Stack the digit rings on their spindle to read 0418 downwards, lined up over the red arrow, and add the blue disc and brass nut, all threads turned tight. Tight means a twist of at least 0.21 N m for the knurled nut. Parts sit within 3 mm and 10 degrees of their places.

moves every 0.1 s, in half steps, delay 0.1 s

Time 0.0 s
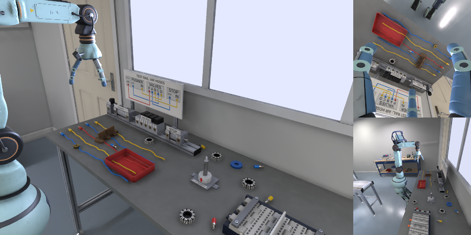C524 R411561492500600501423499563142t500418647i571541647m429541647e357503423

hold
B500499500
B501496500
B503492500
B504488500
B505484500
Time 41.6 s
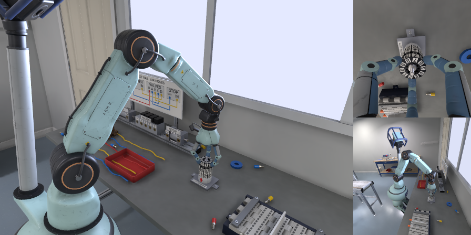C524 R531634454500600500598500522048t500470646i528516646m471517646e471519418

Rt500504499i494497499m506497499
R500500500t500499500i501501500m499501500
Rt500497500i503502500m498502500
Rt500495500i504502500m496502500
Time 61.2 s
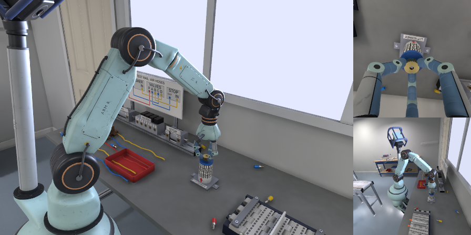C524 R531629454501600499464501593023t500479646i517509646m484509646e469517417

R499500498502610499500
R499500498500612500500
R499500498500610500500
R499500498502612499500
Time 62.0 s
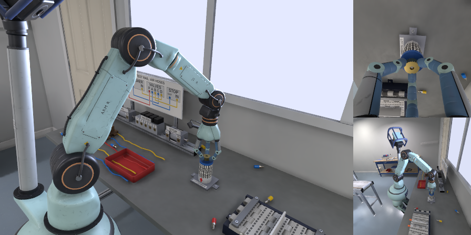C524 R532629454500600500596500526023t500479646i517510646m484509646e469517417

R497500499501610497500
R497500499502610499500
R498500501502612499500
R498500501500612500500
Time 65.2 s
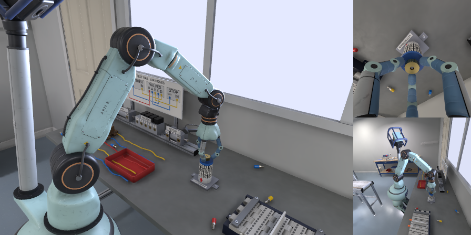C524 R531628454500600500539500592037t500474646i523513646m477513646e468517417

R500500500500390500500
R500500500498388501500
R500500500498388501500
R500500500498390501500
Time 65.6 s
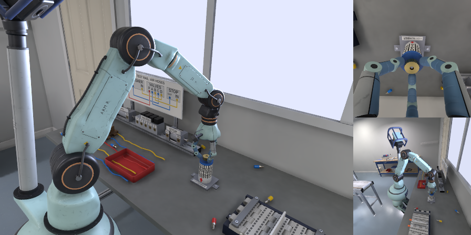C524 R531628454500600500458501591037t500474646i523513646m477513646e468517417

R500500500500390500500
R500500500501388502500
R500500500499388503500t500505500i496498500m504498500
R500500500498388501500
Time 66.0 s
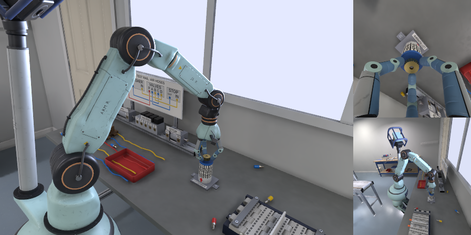C524 R531628454500600500405500530036t500474646i522513646m477513646e468517417

R500500500500396500500t500505500i496498500m504498500
R500500500500436500500t500505500i496498500m504498500
R500500500500476500500t500499500i496498500m504497500
Rt500502500i499499500m501499500
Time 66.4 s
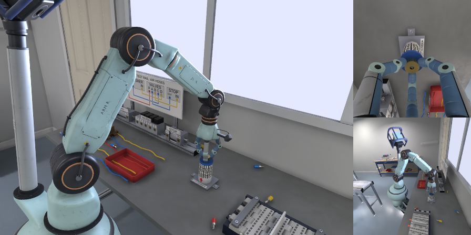C524 R531628454500600499404500471027t500479647i518511647m481511647e468517417

Rt500508497i492495496m508496496
R500500500500508500500t500515494i485491492m515492492
R500500500500548500500t500518491i480488488m520489488
R500500500502588499500m519489489
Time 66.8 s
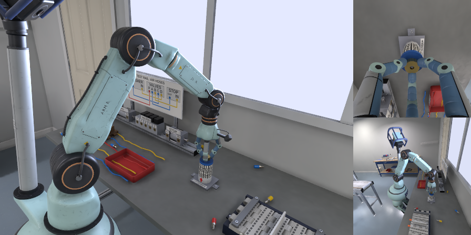C524 R531628454500600500403500476024t500480647i517510646m483510646e468517417

R500500500502608499500
R499500498500610500500
R500500500500612500500m517488490
R498500501499612498500
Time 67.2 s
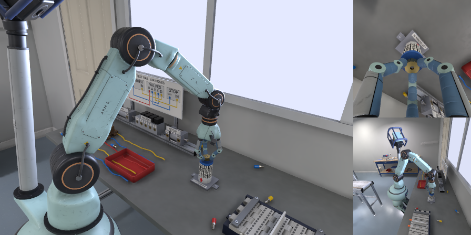C524 R531628454500600500415500553023t500480646i517510646m484511646e469517417

R497500499499612498500
R500500500502612499500
R500500500502610499500
R498498501500612500500
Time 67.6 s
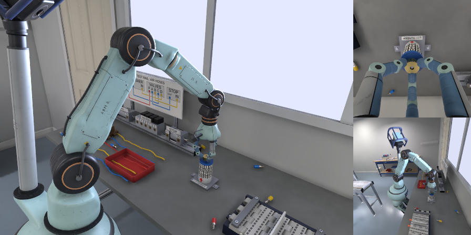C524 R531628454501600500482500598023t500480646i517510646m483510646e469517417

R498500501500612500500
R498500501502610499500
R498498501502610499500
R500500500500610500500
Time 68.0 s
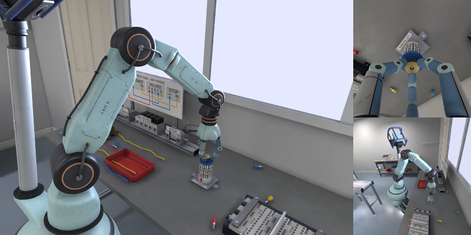C524 R531628454500600500561500579023t500480646i517510646m483510646e469517417

R500500500500610500500
R498500501499610498500
R498500501499612498500
R498500501502612499500
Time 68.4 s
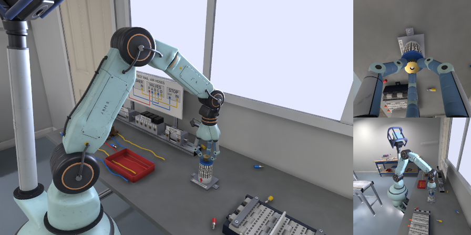C524 R531628454500600499600500508023t500481646i517510646m483510646e469517417

R500500500502612499500
R500500500500610500500
R498500501499610498500
R498500501501612497500
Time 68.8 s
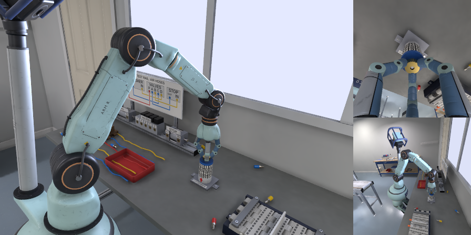C524 R531628454500600500573500431023t500481646i517510646m483510646e469517417

R500500500502612499500
R500500500500610500500
R500500500500610500500
R500500500499610498500
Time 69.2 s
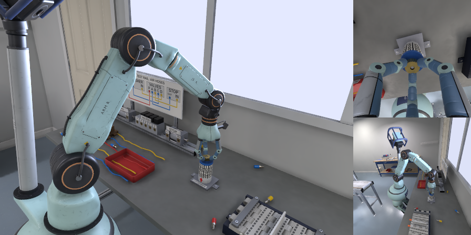C524 R531629454500600500498500400023t500481646i517510646m484511646e469517417

R500500500499612498500t500515493m517487489
R500500500501604497500t500512495i485491492m513490492
R500500500502564499500t500504499i495497498m505497498
R500500500500514500500t500499500i501500500m499501500
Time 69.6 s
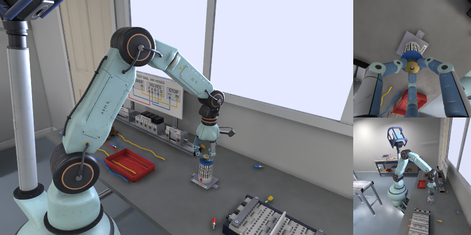C524 R531629454501600500429500430024t500480646i517510646m483510646e469517417

R500500500498458501500t500497499i502502500m497502500
R500500500498414501500t500496499i504502500m496502500
R500500500500394500500
R500500500501388502500t500498500i502501500
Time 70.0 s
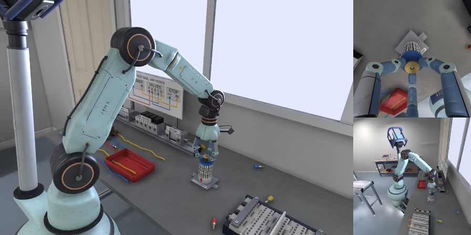C524 R531628454500600499462500408032t500476646i521512646m480512646e469517417

R500500500501390502500t500498500i501501500m498501500
R500500500500390500500i501501500
R500500500498388501500
R500500500498388501500
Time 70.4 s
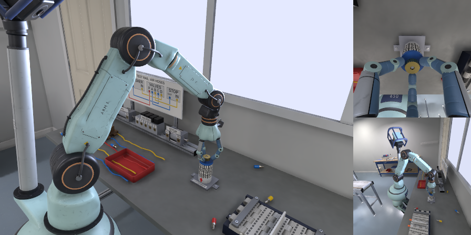C524 R531629454501600500543500410036t500474646i522513646m478514646e469517417

R500500500501390502500
R500500500501390502500
R500500500500388500500
R500500500498388501500
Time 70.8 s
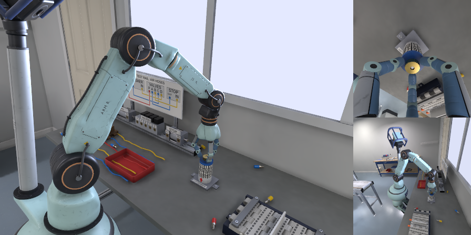C524 R531629454500600500596500471037t500474646i523513646m478514646e469517417

R500500500498388501500
R500500500499388503500
R500500500501388502500
R500500500500388500500
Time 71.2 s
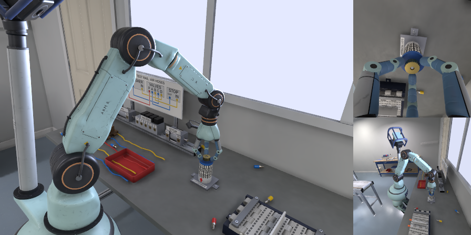C524 R531628454500600500586500551037t500474646i523513646m478514646e469517417

R500500500500388500500
R500500500498386501500
R500500500498390501500
R500500500498390501500
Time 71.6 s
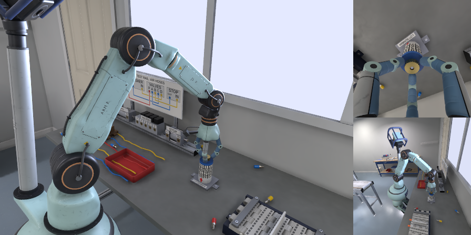C524 R531629454500600500519500598037t500474646i523513646m478514646e469517417

R500500500500388500500
R500500500501388502500
R500500500499388503500
R500500500498390501500
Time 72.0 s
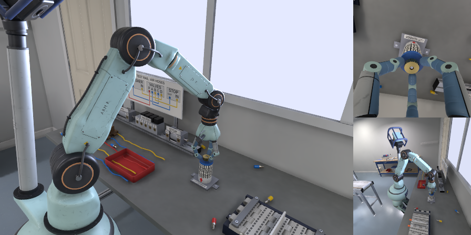C524 R531628454500600500440500580037t500474646i523513646m478514646e469517417

R500500500500388500500
R500500500500390500500t500503500i496498500m503497500
R500500500500388500500
R500500500500396500500t500503500i496497500m503498500
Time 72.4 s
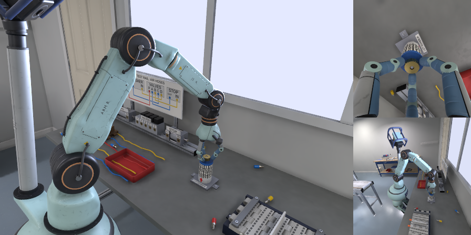C524 R531629454500600500400500508033t500475646i521512646m479512646e469517417

R500500500500436500500t500503501i496497500m504498500
Rt500503501i496497500
Rt500504500i500499500m504498500
R500500500500500500500t500503499i495497498m504498499
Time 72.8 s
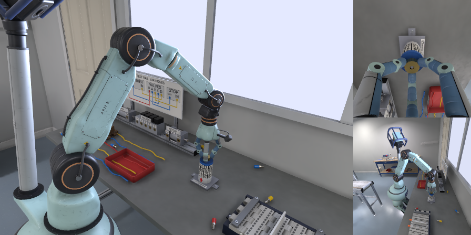C524 R531628454501600500405501470027t500478647i519511647m482510647e469517417

Rt500509495i487492493m511494494
R500500500500508500500t500511494i484490491m514492492
R500500500500546500500t500511495i485491492
R500500500500588500500
R500498500500608500500t500511495i484492492m513492493
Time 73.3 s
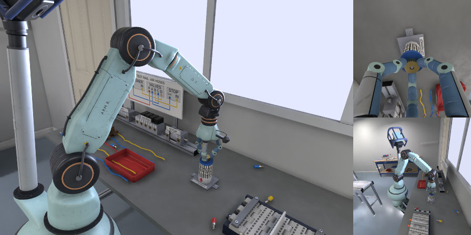C524 R531629454500600500400500493024t500479646i517510646m484510646e469517417

R500498500500612500500t500513495i482491491m515491492
R500500500500612500500t500514493i481490489m517489490
R500500500500610500500t500515493i480489488m518489489
R499498498499610498500
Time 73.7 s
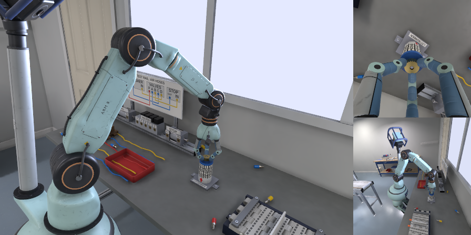C524 R531629454500600500427500569024t500480646i517510646m483510646e469517417

R499498498499612498500
R499498498502612499500
R499498498502612499500
R499498498500612500500
